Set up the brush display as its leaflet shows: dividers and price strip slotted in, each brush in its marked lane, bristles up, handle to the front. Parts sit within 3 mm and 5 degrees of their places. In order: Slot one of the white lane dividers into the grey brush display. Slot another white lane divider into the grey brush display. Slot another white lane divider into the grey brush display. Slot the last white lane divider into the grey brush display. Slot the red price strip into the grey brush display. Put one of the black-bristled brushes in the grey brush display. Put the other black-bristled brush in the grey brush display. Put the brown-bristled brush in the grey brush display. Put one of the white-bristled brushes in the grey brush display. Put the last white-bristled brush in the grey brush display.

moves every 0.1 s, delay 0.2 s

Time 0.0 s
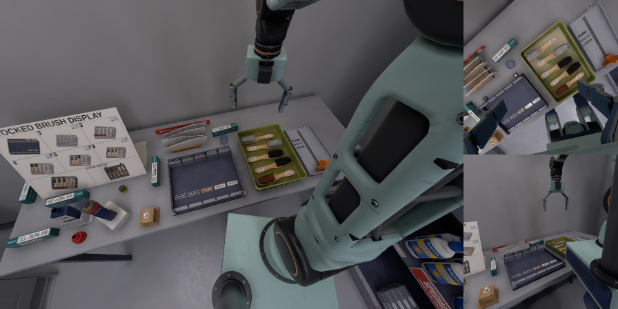C558 R520598358500600500599500488138e530498276

hold
B501497500
B502490500
B503482500
B504476500
B505475500
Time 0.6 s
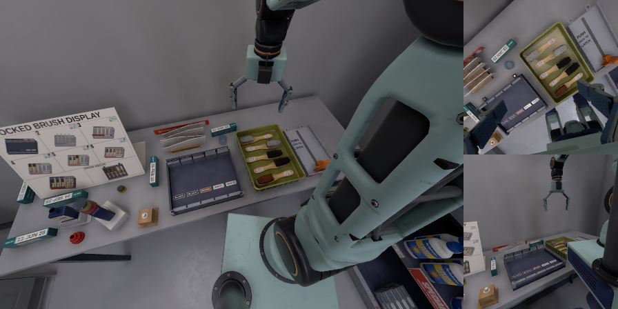C558 R520598358500600500599500487138e530498276

B504480500
B503488500
hold
hold
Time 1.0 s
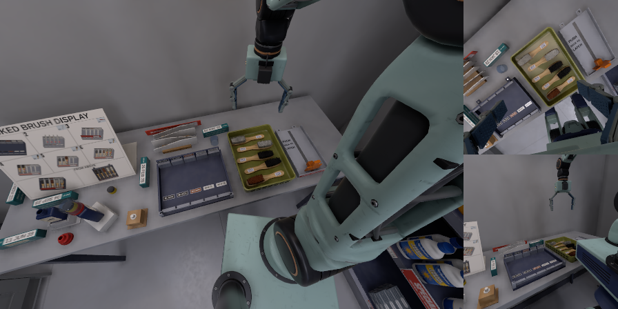C558 R519598358500600500599500488138e529498276

hold
hold
hold
R486503501500505500460
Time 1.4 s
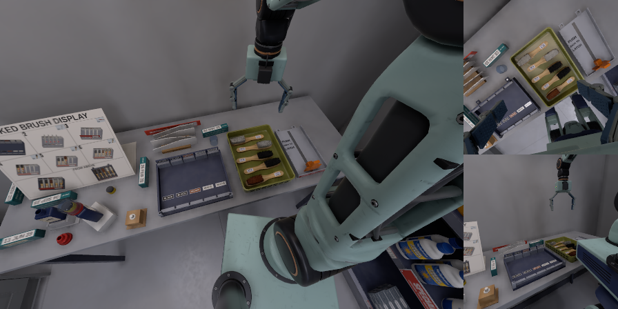C558 R520598358500600500599500487138e530498276

R471506502500510500460
R460511504500514500460
R454515504500517500460
R451519504500518500460
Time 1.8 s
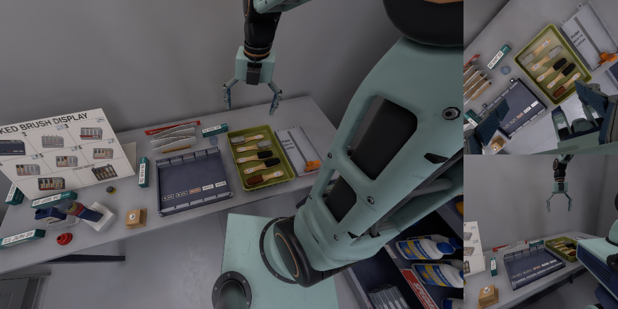C558 R509601359500600500597500474120e527499279

R450520504500517500460
R451521504500517501460
R451522504501517501460
R451522504501517500460
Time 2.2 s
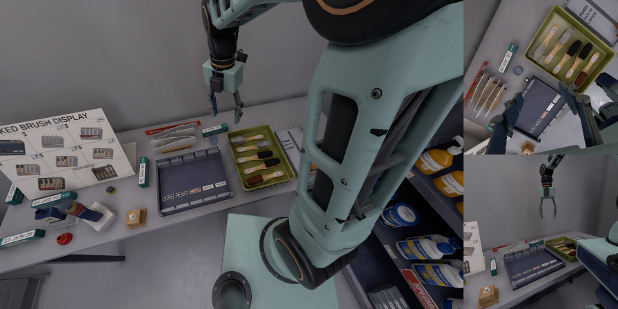C558 R488609361500600499586499450062e518503288

R451522504501518500468
R452522504500518501500
R453522503500517501500
R453523504501517501500
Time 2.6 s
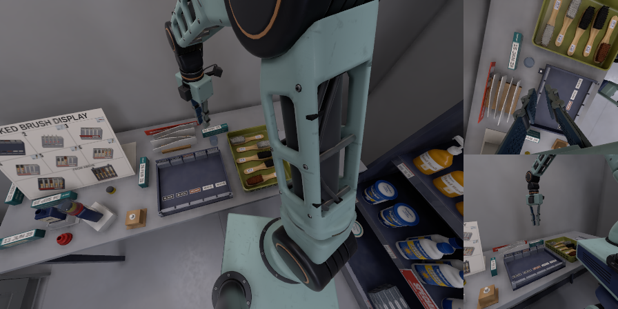C558 R466619363501600500570499429016e506509296

R451523504501517501500
R452524504501517501500
R453525504501517501500
R456527504501517501500
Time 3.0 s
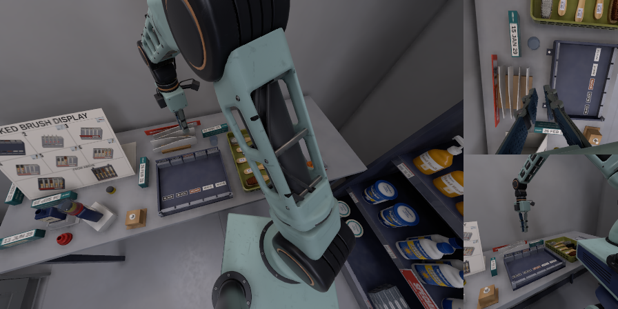C558 R445629365501600500550499413016e492520302

R459528503501515501500
R470527502500511501500
R483523502500506501500
R493513502501503501500
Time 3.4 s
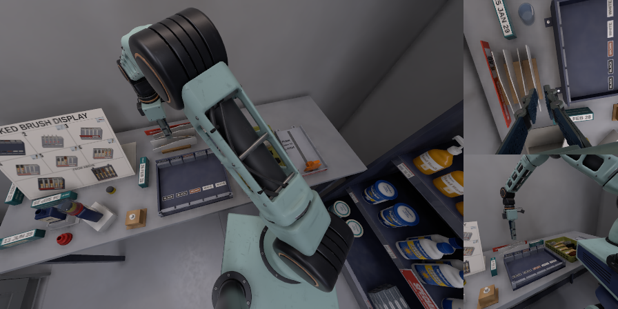C558 R429641366501600499530499404016e480533307

hold
hold
hold
R504511504
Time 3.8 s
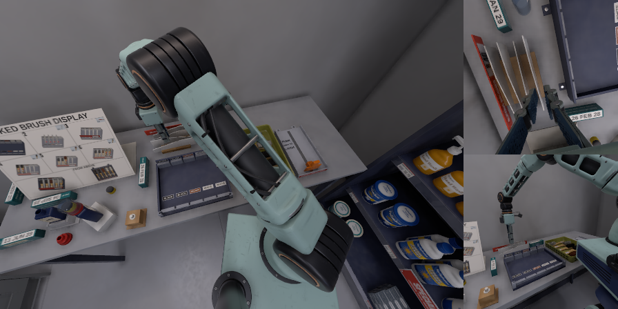C558 R426644367500600500527500404016e478535307

R506522508500501500500
R507528510
R506527508500501501500
R504525504
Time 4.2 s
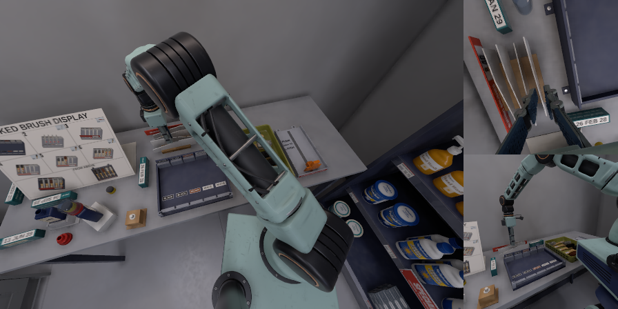C558 R429652369500600500526500403016e477539310

R502521502
R500512500
hold
R500500500
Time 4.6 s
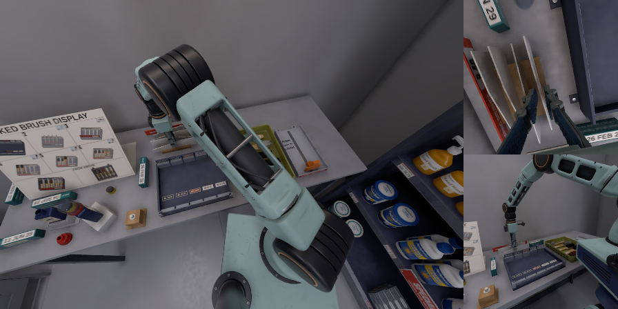C558 R430661371500600500525500403016e476543313

R500500500500500500484
hold
hold
hold
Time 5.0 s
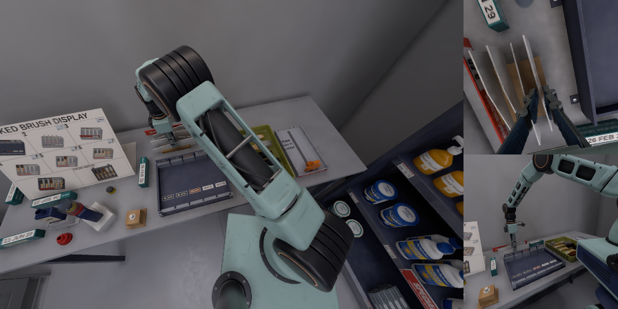C558 R430661371499600500525500403002e476543313

hold
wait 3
R500486500
R500471500
R501462500
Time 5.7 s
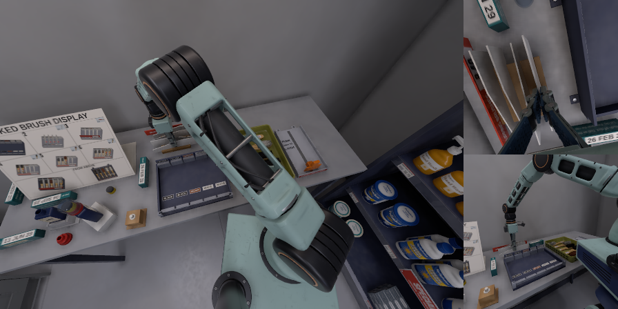C558 R430660370500600500525500403002e476542312

R503463498500498499500
R508470493500492499500
R514479489500486500500
R518486486499483500500
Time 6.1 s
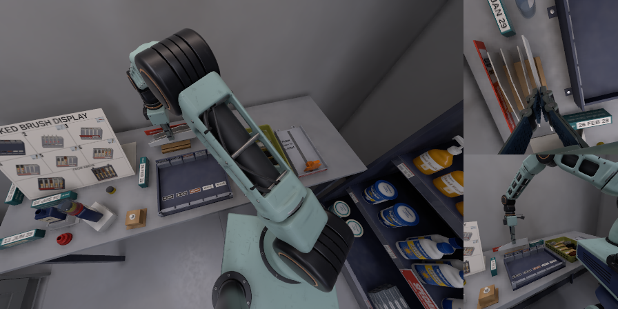C558 R430645370500600501528501404002e480533308

R519490486499482500500
R519493484499481499500
R520495485500481499500
R519496485500482500500
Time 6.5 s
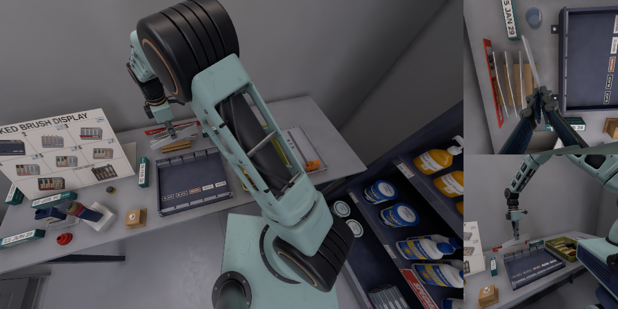C558 R438639364499600500552501414002e488524304

R519496485499482500500
R520496485499482499500
R519497485500482500500
R519498485500481500500
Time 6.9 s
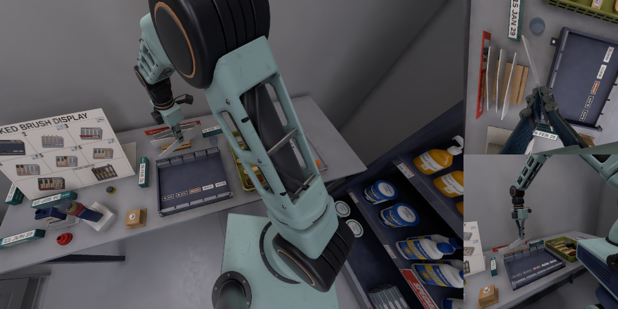C558 R447637357499600500574500432002e495517301

R519498485499481499500
R519498485499482499500
R519498485500482500500
R520499485500482500500
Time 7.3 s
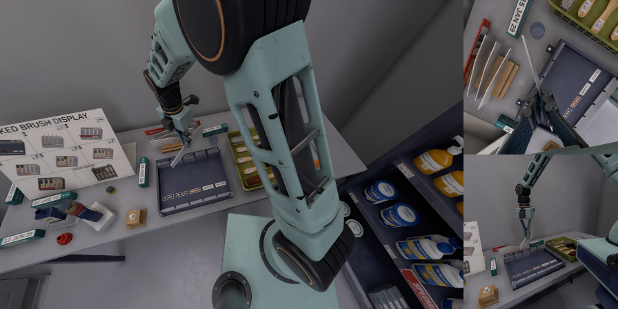C558 R455636350500600500590500455002e501512298

R519499485499482500500
R519500485499482499500
R519500485500482499500
R519501485500482500500
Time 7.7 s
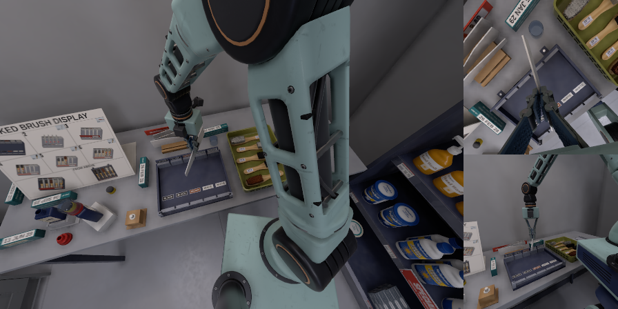C558 R463636344499600500598501482002e508508294

R519502485500482500500
R519505485499482500500
R518508486499482499500
R514512489499486499500
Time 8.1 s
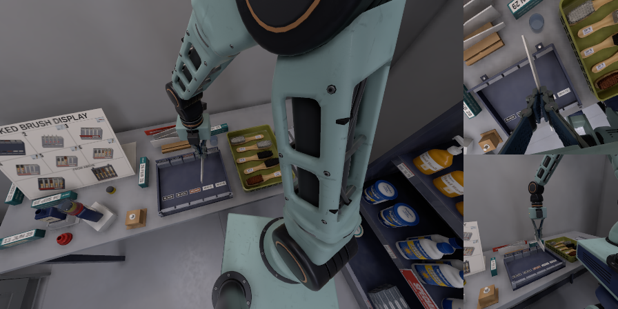C558 R471637337500600500600500509002e513505290

R509515492500491500500
R505511496500496500500
hold
hold
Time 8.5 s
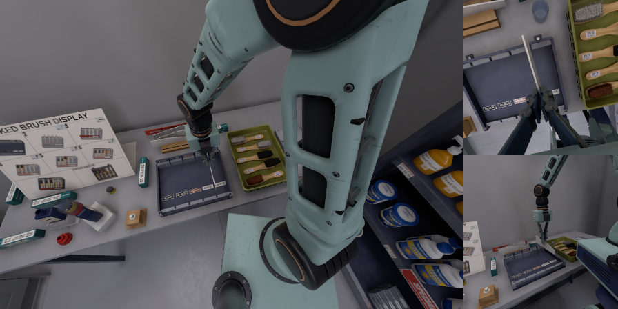C558 R477642332500600500596500528002e514505291

hold
R499507497500501500500
R499514495500502500500
R499519496501502500500
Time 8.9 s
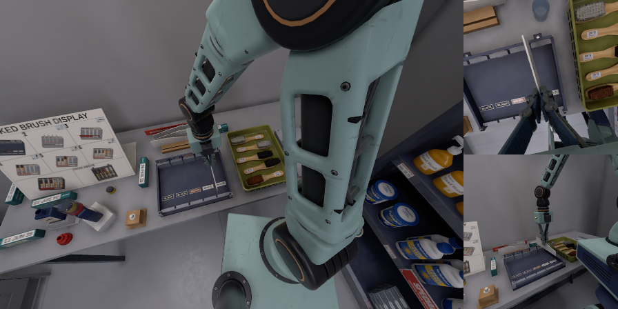C558 R477643332500600499596500527002e514505292

R499519498
R499518499
R499516501
R499514501
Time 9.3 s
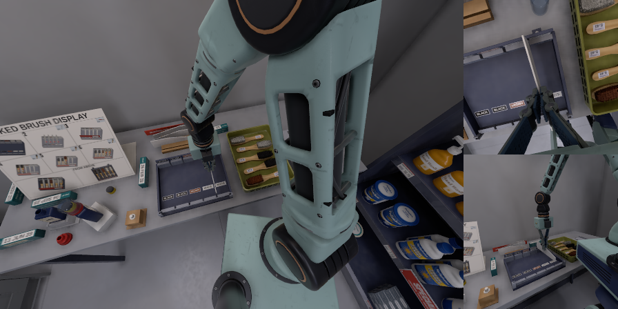C558 R476651331500600500597500525002e510508296

R500513501
R500514500
R500513500500500501510
R500507500
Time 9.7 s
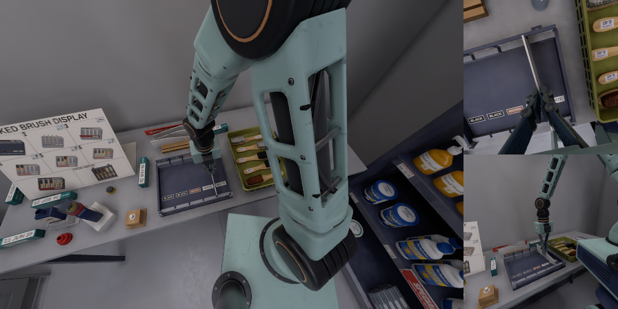C558 R476658331500600500597500525002e506511300

hold
hold
hold
hold
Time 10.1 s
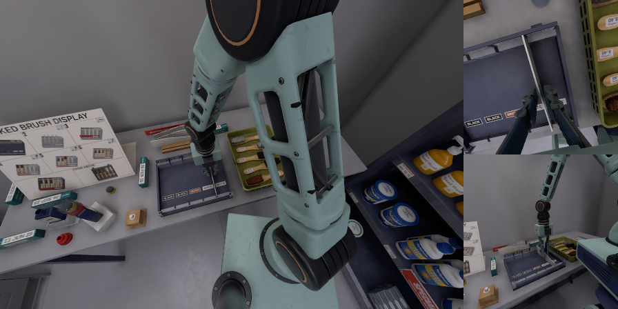C558 R476659331499600500597500525016e506512301

R500486500
R499471501
R496467504500496500500
R492473508500492500500
R486482514499487499500
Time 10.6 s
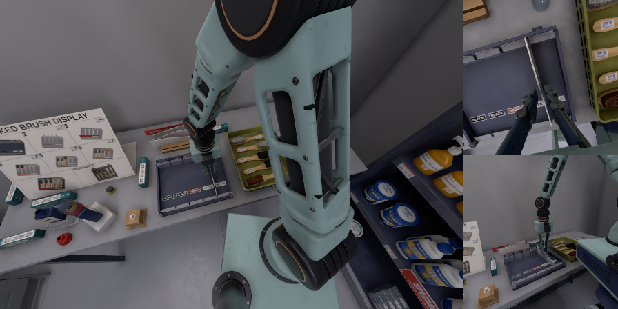C558 R476651332499600500597501526016e510508296

R481489518500483499500
R479495520500481500500
R480497520500481500500
R480498520500481500500
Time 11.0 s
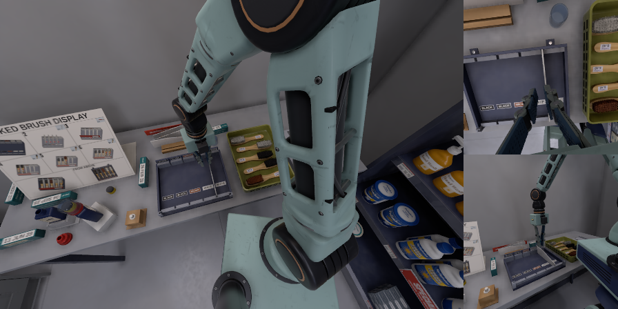C558 R469644338500600500589500546016e510509298

R480499519500481501500
R480499519500481501500
R480500520500481500500
R479500520501481500500
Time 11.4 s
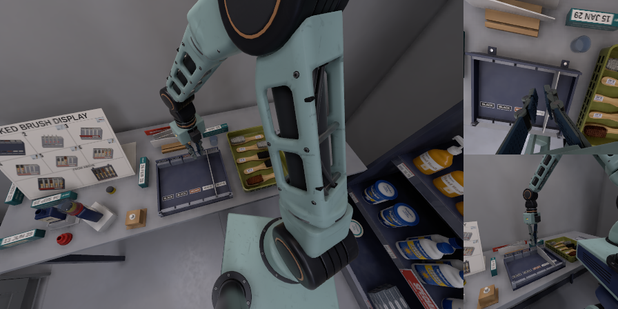C558 R461643347500600500572500570016e508514305

R480501519501482501500
R480501519500482501500
R480502520500481500500
R479502520501481500500
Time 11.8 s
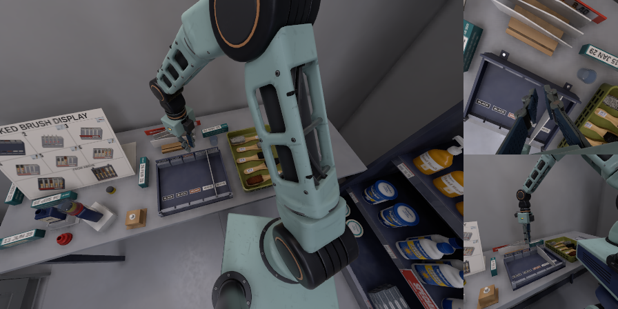C558 R452643355500600500549500587016e505520313

R480502519501482501500
R480502519500481501500
R481504520500481500500
R480505520501481500500
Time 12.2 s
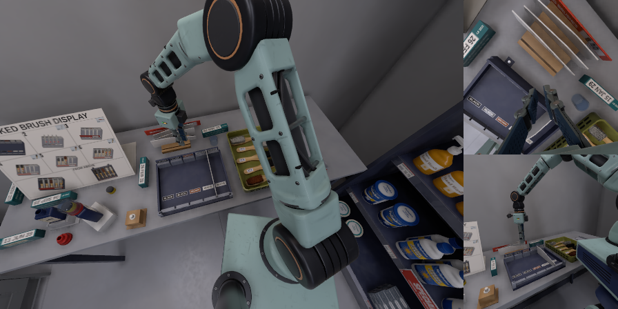C558 R443644364500600500523500597016e501529320

R480505519501481501500
R480507519500481501500
R480511518500482500500
R484516515501486500500
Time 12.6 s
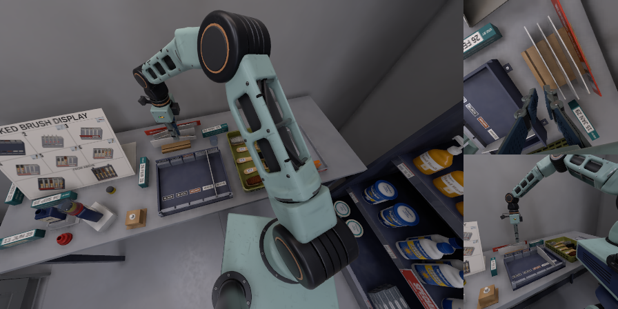C558 R435646373500600500494500600016e497540326

R490517510501491501500
R496511505501495501500
R498504501
hold
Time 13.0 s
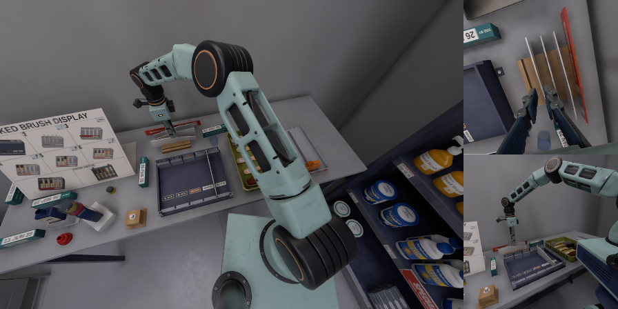C558 R429653378500600499475501597016e493549329

hold
R500508500
R499516499500501500500
R498519498
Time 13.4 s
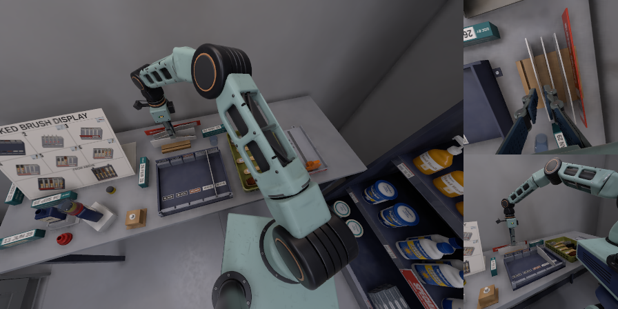C558 R428653378500600500474500597016e492549329

R499515499
R500509500
R501504501
hold
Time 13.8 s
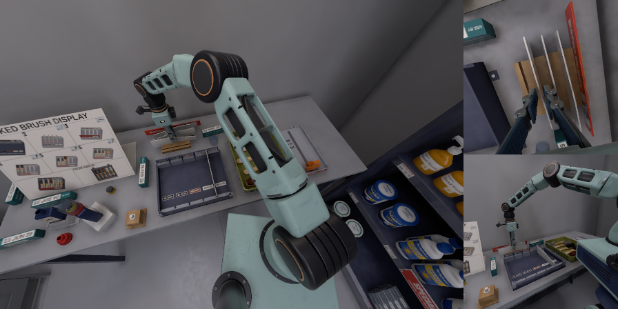C558 R428660378500600500475500597016e491552330

R501500500500500500484
hold
hold
hold
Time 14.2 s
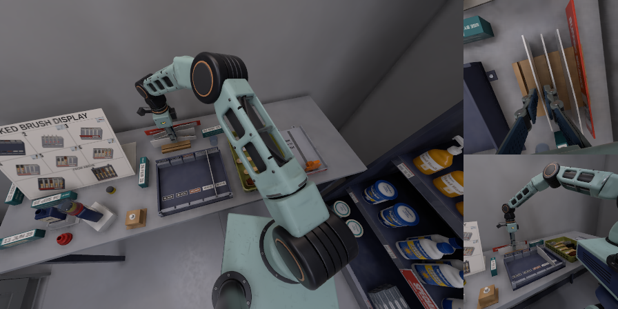C558 R428661378500600500475500597013e491552330

hold
hold
hold
hold
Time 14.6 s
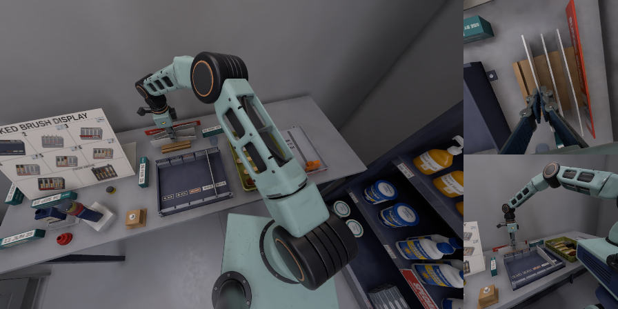C558 R428661378500600500475500597002e491552330

R500486500
R500471500
R500462499
R501463497500502500500
R505470492500508500500
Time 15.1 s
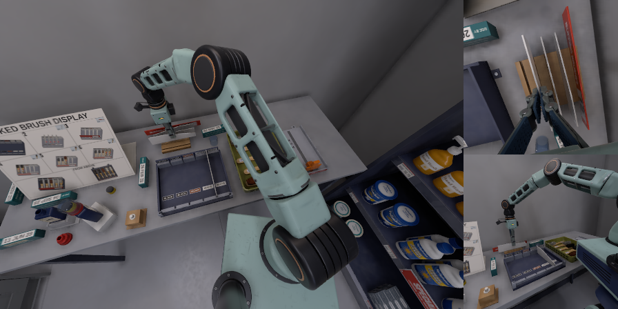C558 R428651378500600500475500597002e493547328

R511479485499513499500
R513487482499516499500
R514492481500518500500
R514494480500519500500
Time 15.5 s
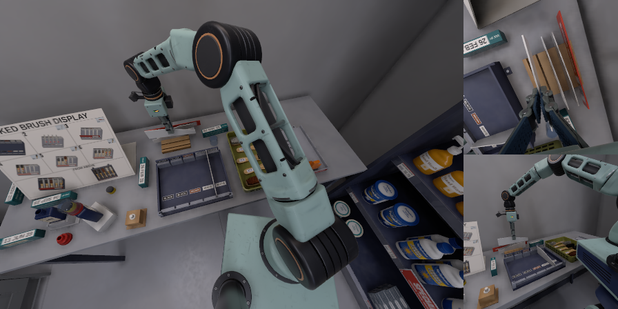C558 R432641372500600500492500600002e496536324

R514495479499518500500
R514497479499518499500
R515498481499518499500
R514497480500518500500
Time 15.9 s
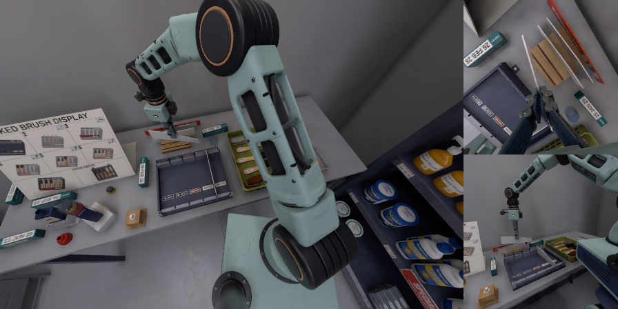C558 R438639363500600500520500598002e500527317

R514498480500518500500
R514498480499518500500
R514499480499518500500
R514499480500518499500
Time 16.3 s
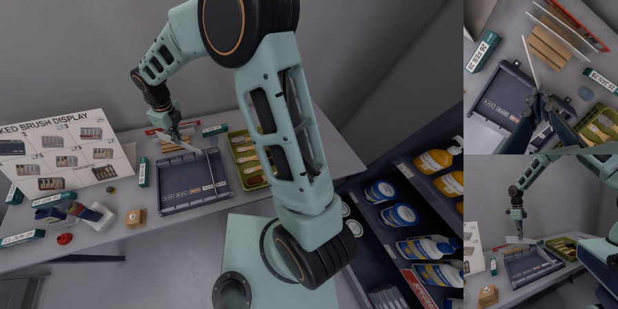C558 R444638355499600500546500589002e503519310

R514500479500518499500
R514500480500518500500
R514500480499518500500
R514500480499518500500
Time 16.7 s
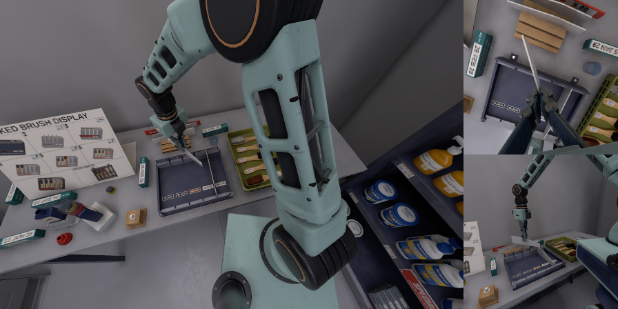C558 R450638346500600501569500573002e505513303

R514502480499518499500
R514503480500517499500
R514503480500517500500
R514505480500518500500
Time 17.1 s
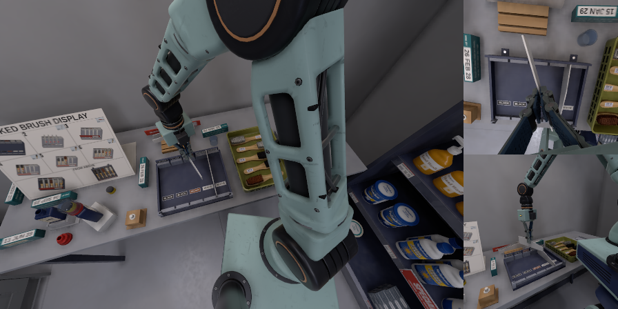C558 R456638337500600500586500551002e507509296

R514509481499518500500
R510513486499513500500
R507515490500508500500
R504511495500504499500
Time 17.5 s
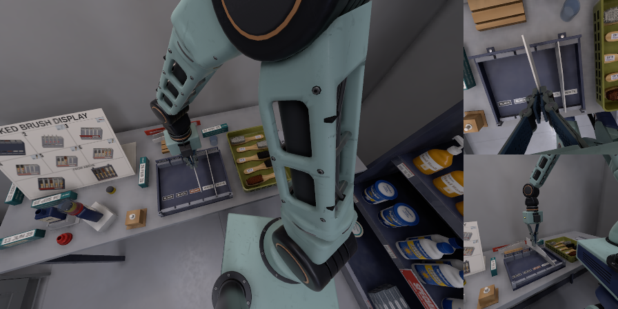C558 R462642329499600500596501529002e508507292

R501504498
hold
hold
R500507499500500501500
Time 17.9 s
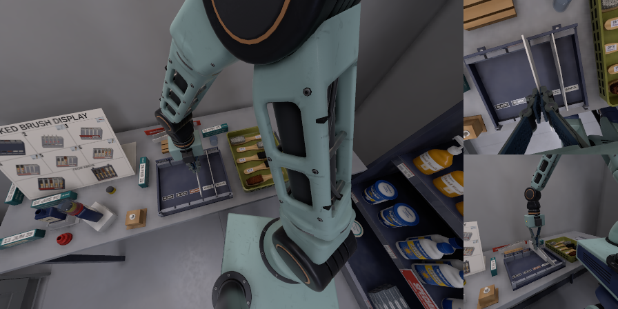C558 R463645327500600500597500525002e506508292

R499513499
R500516499
R499515500
R500514501
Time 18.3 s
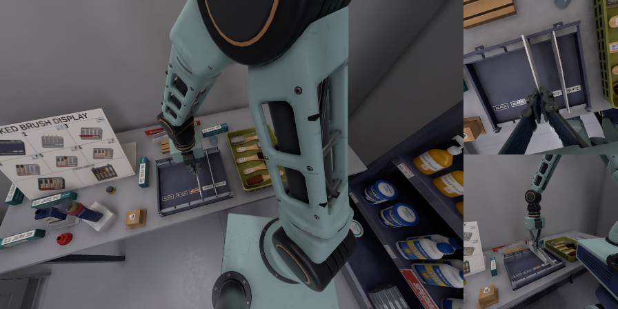C558 R463650327500600500597501525002e504509295

R500513502
R499512501500500501500
R499511501
R500511500
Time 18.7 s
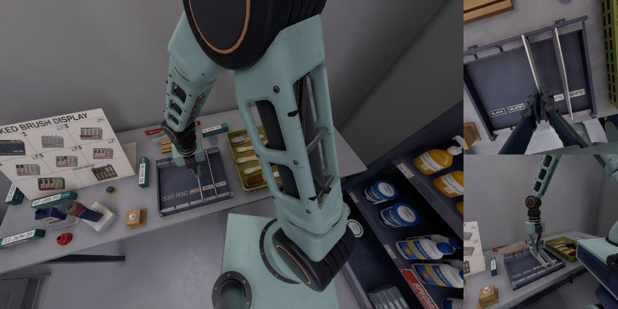C558 R462655328499600500597501525002e501512298

R500510500500500500510
R499506500
R500502500
hold
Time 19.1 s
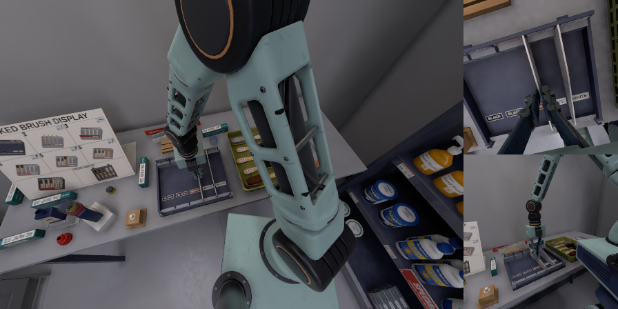C558 R462659328499600500597501525016e499514300

hold
hold
R500485500
R499471501
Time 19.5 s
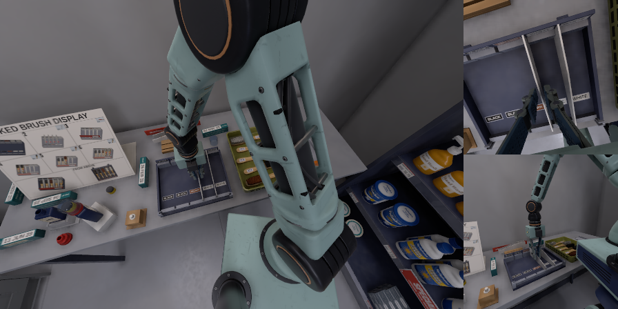C558 R463659328499600500597501525016e499514300

R497468504500504500500
R493473510500508500500
R489481517500513499500
R486489522500517499500
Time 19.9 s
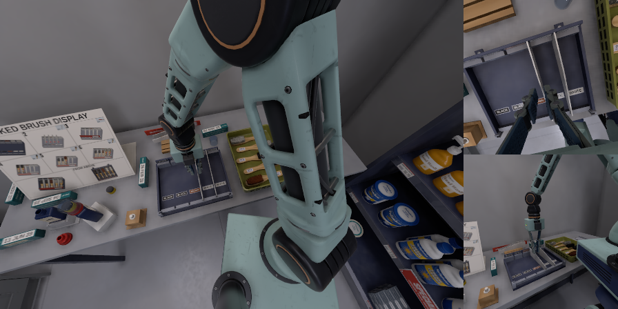C558 R461647330499600500598501519016e505509295

R484495523500519500500
R484497524500519500500
R484498524500519500500
R484499524500519500500
